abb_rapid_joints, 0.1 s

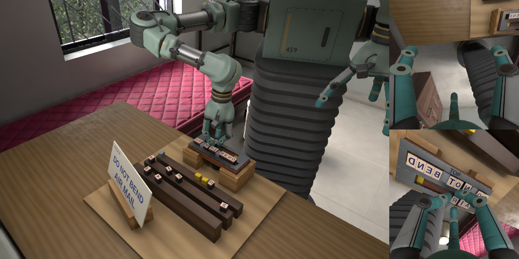R joints 91 50 -108 131 -132 93 -10, 376 -226 115, 4 -4 -100, -43 -90 1, 22, tips 0 -14 147, 15 1 149, -25 14 147. L joints 115 29 -97 102 -104 111 -54, 462 110 344, 0 0 -100, 0 -100 0, 142, tips 0 82 147, 71 -41 147, -71 -41 147. Torso joints 404. Base. Camera 1075 -83 659, -78 -24 -58, -30 95 0
T_ROB_R: MoveAbsJ [91.0,50.1,-108.3,131.1,-132.1,93.4,-9.5], vmax, fine, tool0;
T_ROB_R: g_MoveTo 21.9;
T_ROB_R: Set_thumb [0.0,-13.7,146.8];
T_ROB_R: Set_index [14.9,1.2,148.9];
T_ROB_R: Set_middle [-24.5,13.9,146.9];
T_ROB_L: MoveAbsJ [115.0,28.8,-96.8,101.8,-103.6,110.8,-53.9], vmax, fine, tool0;
T_ROB_L: g_MoveTo 142.1;
T_ROB_L: Set_thumb [0.0,82.0,146.6];
T_ROB_L: Set_index [71.1,-41.0,146.5];
T_ROB_L: Set_middle [-71.1,-41.0,146.5];
Set_torso [403.9];
Set_base [0.0,0.0,0.0];

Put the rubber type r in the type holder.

T_ROB_R: MoveAbsJ [91.7,50.4,-108.1,130.9,-131.3,93.7,-10.3], vmax, fine, tool0;
T_ROB_R: g_MoveTo 24.2;
T_ROB_R: Set_thumb [0.0,-13.2,146.8];
T_ROB_R: Set_index [14.9,11.2,148.9];
T_ROB_R: Set_middle [-24.6,13.9,146.8];
